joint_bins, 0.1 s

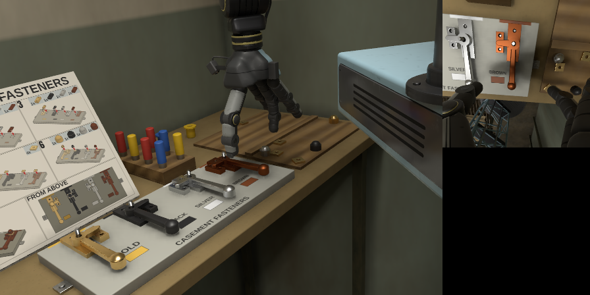R joints -56 36 -21 126 32 23 51, 465 318 106, 1 1 -100, 73 -68 0, 124, tips 0 -76 176, 30 124 158, 0 71 178, -30 125 157. Torso joints 620. Base. Camera -372 403 401, 94 -1 -35, -6 -99 -11

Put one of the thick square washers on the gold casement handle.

129 128 128 127 128 128 127 184 128 130 128 128 128 128 128 125 128 128 128 128 128 128 128 128
